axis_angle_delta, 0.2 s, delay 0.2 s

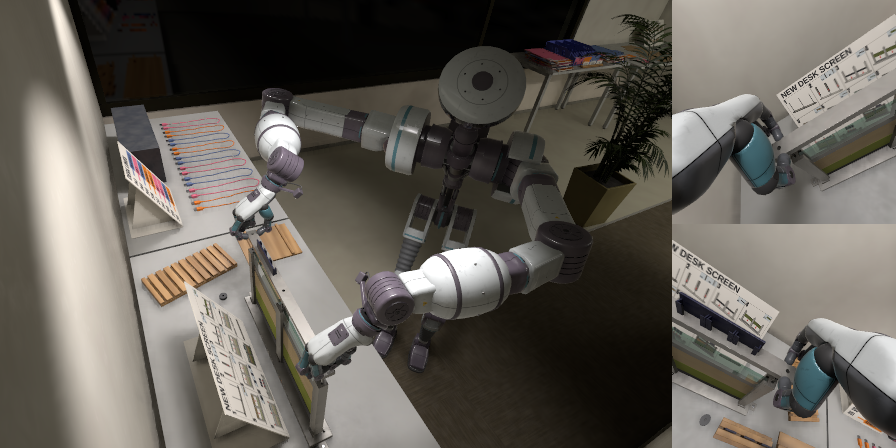R 594 -515 309, 0 0 -100, 76 -65 0, 12, tips 24 36 133, 26 82 135, 8 55 79. L 917 -130 306, 0 0 -100, -76 65 0, 13, tips 24 -35 133, 26 -80 135, 9 -55 79. Base. Camera 1406 23 1150, -74 -25 -63, -38 92 8

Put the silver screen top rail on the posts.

right position: 0.0 0.1 -0.7; rotation: -0.74 -0.67 0.00 0.8; gripper: 0.0; thumb: 0.1 0.5 -0.2; index: 0.1 -0.6 -0.2; middle: 0.0 0.0 0.0
left position: 0.1 0.0 -0.7; rotation: -0.62 -0.56 -0.55 0.9; gripper: 0.0; thumb: 0.0 -0.5 -0.2; index: 0.1 0.6 -0.2; middle: 0.0 0.0 0.0
base: 0.0 0.0 0.0
